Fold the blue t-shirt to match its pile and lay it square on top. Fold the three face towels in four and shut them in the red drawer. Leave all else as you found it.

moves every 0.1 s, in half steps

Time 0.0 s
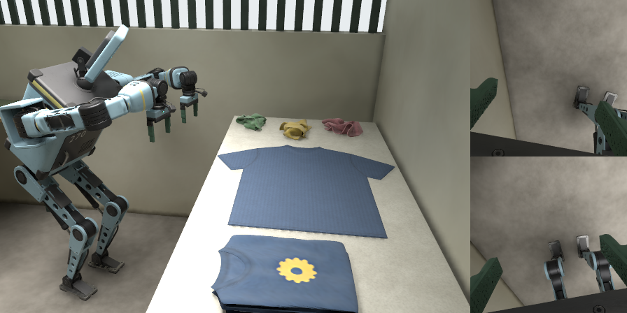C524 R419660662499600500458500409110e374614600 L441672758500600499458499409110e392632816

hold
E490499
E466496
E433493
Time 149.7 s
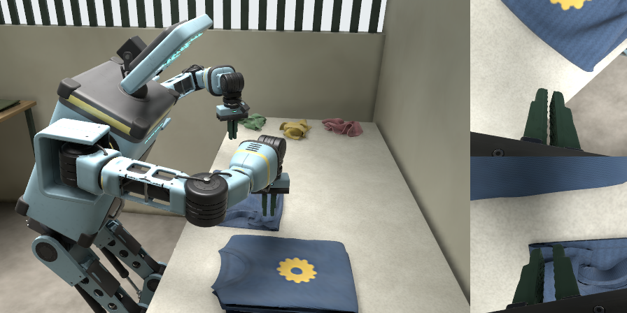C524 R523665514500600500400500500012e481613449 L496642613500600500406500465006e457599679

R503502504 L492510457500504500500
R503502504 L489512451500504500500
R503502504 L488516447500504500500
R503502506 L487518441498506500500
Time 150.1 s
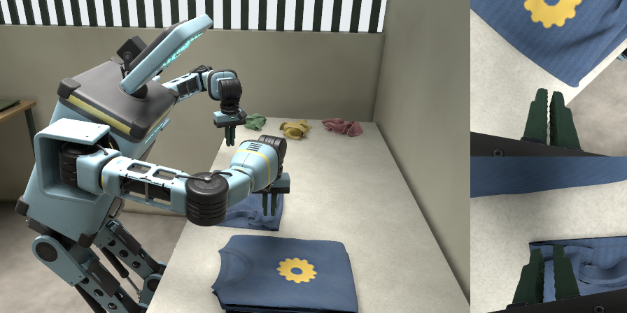C524 R524666515500600500400500501012e481613450 L494645602500600501405500468006e466599674

R503502508 L487518437498506500500e551490464
R503502508 L486520431500506500500
R503502508 L485522427500506500500
R503504510 L483526426498506500500
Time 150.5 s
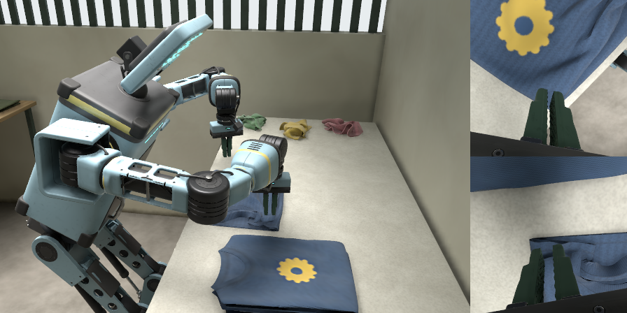C524 R524666517500600500400500501012e482613452 L491649589500600501404500472006e479597664

R504504512 L483526424498508500500
R504504514 L482526422498508500500e560500426
R504504514 L482528420500508500500e559502421
R504506514 L482528422500506500500e553504419
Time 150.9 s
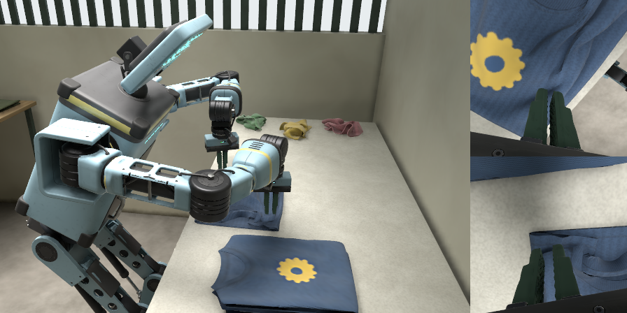C524 R525667520500600500400500500012e483614454 L487656570500600501402500478006e492598648

R504506514 L482528422498506500500
R505506518 L482526418498508500500
R505508519 L480526416500508500500
R505510519 L480524420500506500500
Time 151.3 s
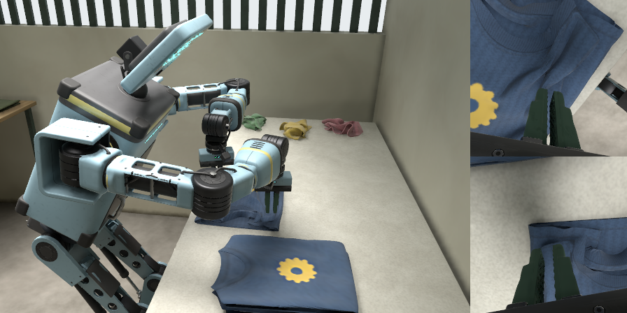C524 R526668523500600500400500501012e484614458 L483661555499600501402500482006e501601628

R505512519 L483524428498506498500
R505514518 L485526442498506498500
R504514514 L487526455498506500500e509512452
R501516510 L492526471
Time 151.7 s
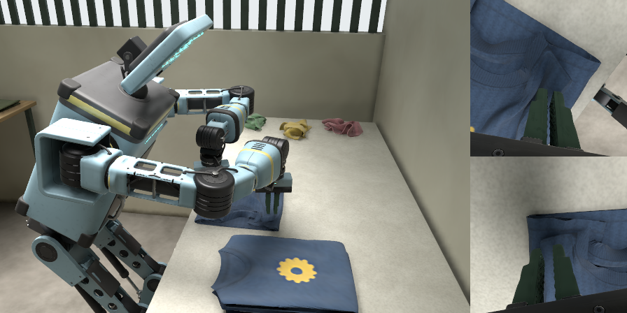C524 R527672527500600500400500500012e484616462 L480667541500600500401500487006e505605613

R501516506 L495526482500502500500
R503520506 L497530490500502500500
R501528504 L497536496
R500532502 L500538498
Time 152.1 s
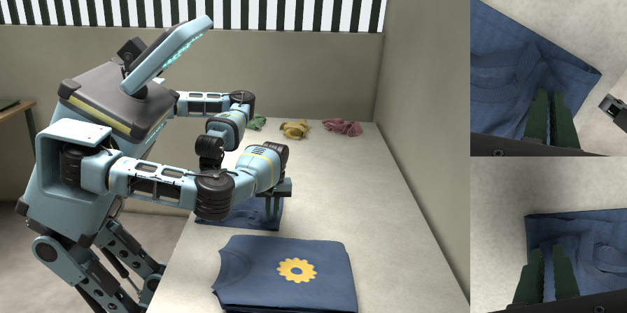C524 R527677528500600500400500501012e484619463 L479674539499600501401500488006e505609610

R500530502 L500534498500500500497
R500518502 L500520500
R500506500 L500508500500500500507
hold
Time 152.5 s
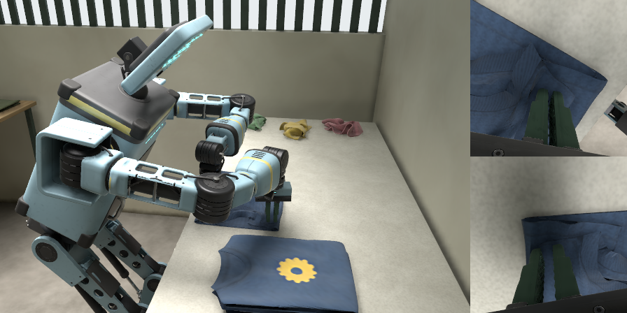C524 R527680528500600500400500501012e484621464 L479678539499600501401500488004e505612609

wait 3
R500502500
R500504500
R500504500
hold
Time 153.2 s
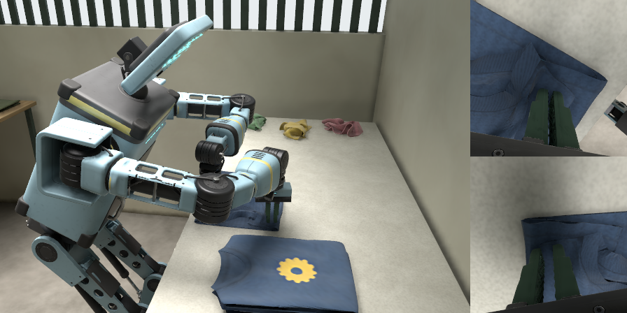C524 R527681528500600500400500501012e484621464 L479678539499600501401500488004e505612609

hold
R500504500
hold
R500504500
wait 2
R500504500
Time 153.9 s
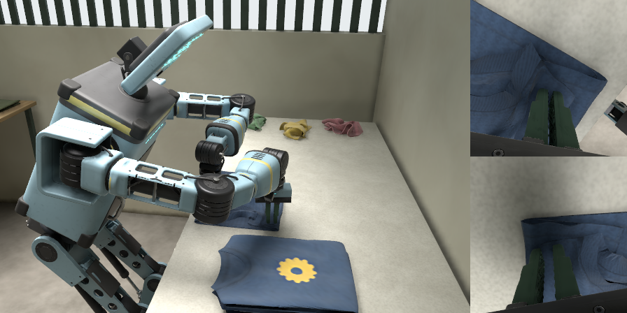C524 R527681528500600500400500501012e484621464 L479678539499600501401500488004e505612609

R500506500
hold
hold
L496500499
L490500498
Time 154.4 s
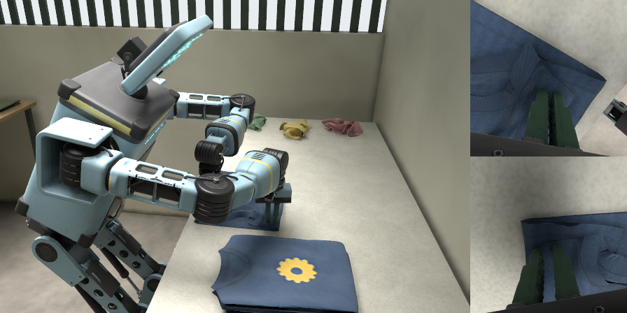C524 R527681528500600501400500501012e484621464 L479678538499600501401500488004e505612609

L485500496
L483500496
L479500495
L477502495498500500500
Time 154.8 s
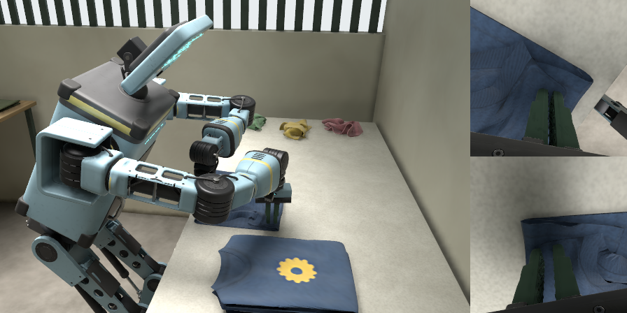C524 R527681528500600500400500501012e484621464 L475678537500600501401500488004e505612607

L477502495
L481500495
L485500496
L490500498e498494488
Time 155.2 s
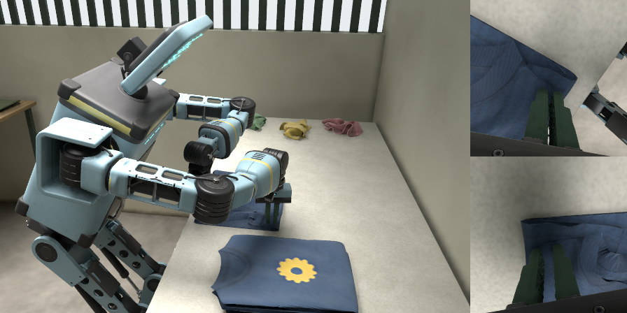C524 R527681528500600501400500501012e484621464 L471678537500600500401500488004e505613604

L494500499
hold
L500502500500500500500
hold
hold
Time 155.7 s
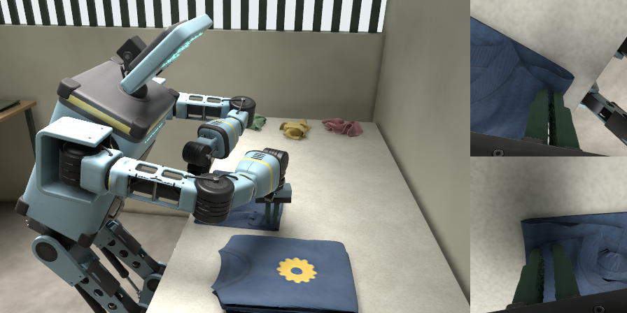C524 R527681528500600501400500501012e484621464 L470678536500600500401500488004e505613604

R500492500500500500538 L500488500500500500540
R500478500 L500478500500500500540
R500468500 L500472500500500500540
R500466500 L500472500500500500531
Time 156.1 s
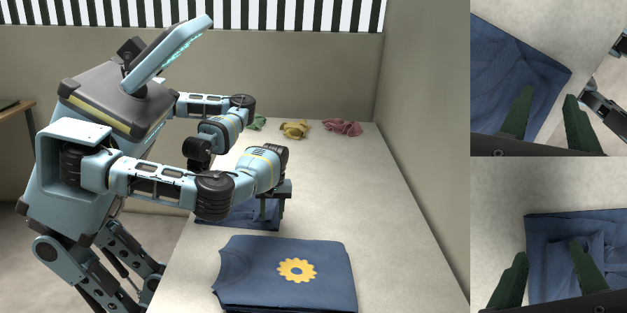C524 R527676528500600501400500501050e484619464 L470674536500600500401500488041e505610604

R500470500500496500500 L500474500500496500500
R500474500498490500500 L500478500500492500500
R500476498498482500500 L502480500500486500500
R502476498500476500500 L504482501500480500500
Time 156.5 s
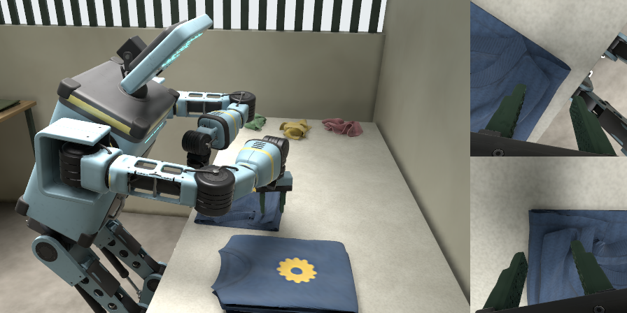C524 R527671528500600500400500491050e485616463 L470669537500600500402500480051e505608604

R504476497500472502500 L507482503500474500500
R506476497500470502500 L508480503500472500500
R507476495500468500500 L513480504500472500500
R511476490500466500500 L517480506500470500500
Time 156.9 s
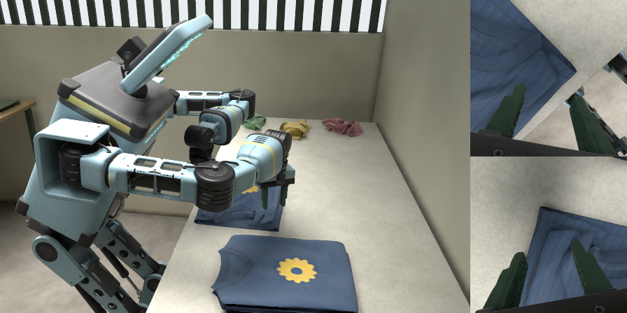C524 R529665527499600500405499468050e485613463 L473664537500600500408500460051e505606606

R512478488500464500500 L522480509500468500500e498482516
R514480488500464500500 L526482510500468500500
R516482486500464500500 L528484510500468500500
R518482485500464500500 L530486512500468500500
